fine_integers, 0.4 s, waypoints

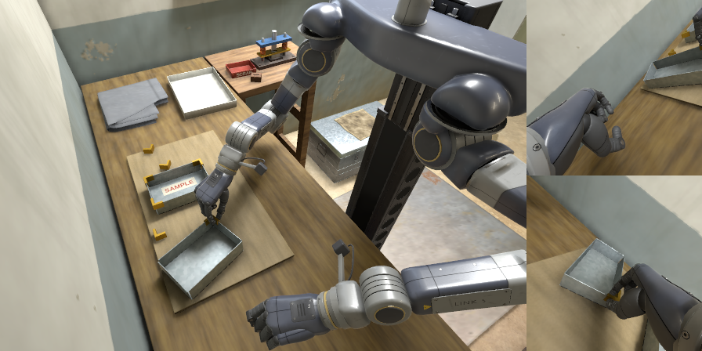R 486 -67 63, 13 15 -98, 94 29 17, 0, tips 15 36 124, 17 56 126, 6 45 63, -10 43 56, -22 42 50. L 504 267 129, 31 -15 -94, -85 40 -34, 14, tips 18 -26 106, 17 -68 108, 6 -44 74, -10 -40 66, -21 -39 59. Base. Camera 609 437 761, -33 -61 -72, -88 48 0
48609,-6704,6315,18323,25085,3127,0,1525,3637,12411,1655,5613,12560,648,4489,6291,-1001,4285,5567,-2204,4211,5049,50416,26748,12945,-15700,24657,-4382,1446,1759,-2623,10606,1705,-6787,10812,630,-4352,7435,-986,-4002,6624,-2149,-3912,5928,0,0,0

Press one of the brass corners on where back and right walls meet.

48586,-6680,6910,18373,25049,3113,492,1458,3265,12415,1563,6016,12558,645,4492,6283,-1014,4310,5561,-2167,4212,5038,50409,26746,12950,-15700,24657,-4379,1464,1744,-2684,10608,1758,-6728,10788,625,-4389,7445,-993,-4020,6632,-2119,-3916,5980,24,9,5
